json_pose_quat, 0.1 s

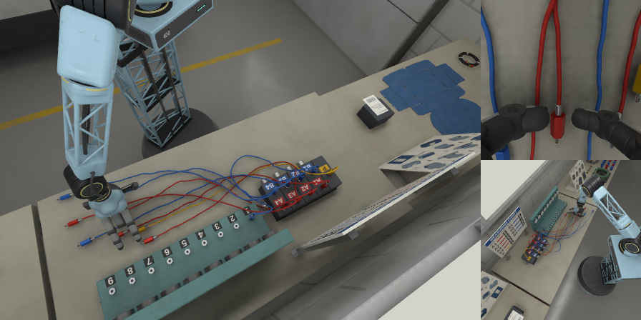R 355 -621 18, 3 -8 -100, 87 -49 6, 22, tips 0 -24 157, 30 125 157, 0 22 160, -30 124 157. Base. Camera 796 -588 907, -19 40 -89, 84 54 6
{"arm": {"position": [0.355, -0.621, 0.018], "rotation": [0.041, 0.864, 0.501, -0.009], "gripper": 0.022, "thumb": [0.000, -0.024, 0.157], "index": [0.030, 0.125, 0.157], "middle": [0.000, 0.022, 0.160], "ring": [-0.030, 0.124, 0.157]}, "base": [0.000, 0.000, 0.000]}

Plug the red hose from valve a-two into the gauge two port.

{"arm": {"position": [0.355, -0.621, 0.008], "rotation": [0.043, 0.864, 0.502, -0.009], "thumb": [0.000, -0.024, 0.158]}}
